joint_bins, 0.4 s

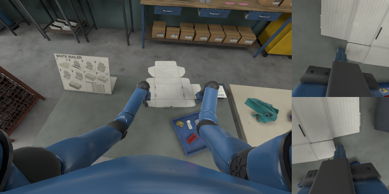R joints 24 27 62 2 -85 -24, 565 -422 21, 7 0 -100, 1 -100 0, 0. L joints -23 26 63 -1 -86 23, 563 13 20, 7 0 -100, 0 -100 0, 0. Torso joints 729. Base. Head 0 58. Camera 99 0 841, 53 0 -85, 0 -100 0

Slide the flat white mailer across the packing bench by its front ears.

128 130 120 128 135 128 0 128 130 120 128 134 129 0 128 128 128 128 128 128
